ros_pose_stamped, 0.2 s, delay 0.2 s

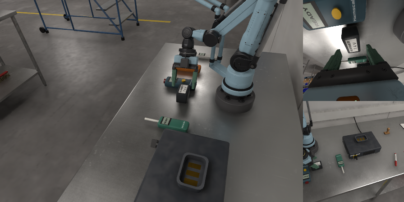R 178 -128 935, 29 31 -91, -73 68 0, 76. Camera 587 515 1491, -28 -71 -65, -91 42 -7
pose: {position: {x: 0.1776, y: -0.1281, z: 0.9346}, orientation: {x: -0.391, y: 0.894, z: 0.088, w: 0.198}}
gripper: {position: 0.0760}

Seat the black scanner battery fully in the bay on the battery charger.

pose: {position: {x: 0.1835, y: -0.1225, z: 0.9060}, orientation: {x: -0.392, y: 0.894, z: 0.087, w: 0.198}}
